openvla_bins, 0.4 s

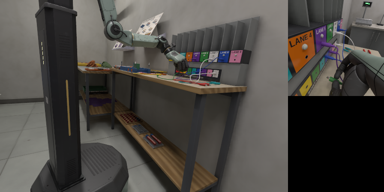R 278 -173 996, 36 83 43, 48 23 -85, 0, tips 22 42 129, 25 66 132, 8 54 76, -13 51 67. Base. Camera 934, 7 -97 -23

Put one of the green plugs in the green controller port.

147 129 137 123 129 136 0 128 128 128 128 127 128 128 128 128 128 128 128 128 128 128
